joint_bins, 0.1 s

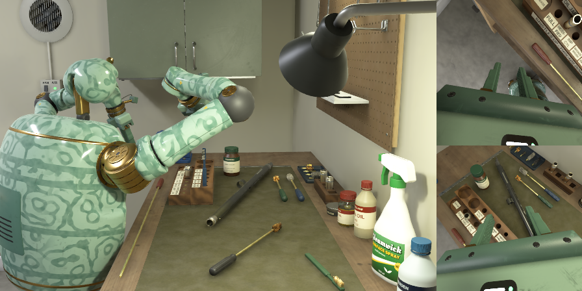R joints 140 40 -89 123 -132 106 -144, 505 -127 1159, 72 4 -69, 19 -97 14, 62. L joints 136 62 -93 133 -118 112 -158, 432 241 1062, 38 0 -93, -20 -98 -8, 33. Torso joints 227. Base. Camera -550 -1213 1397, 69 69 -20, 71 -71 -1

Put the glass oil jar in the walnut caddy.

137 126 114 124 123 143 129 143 128 128 128 128 128 128 128 76 128 128 128 128
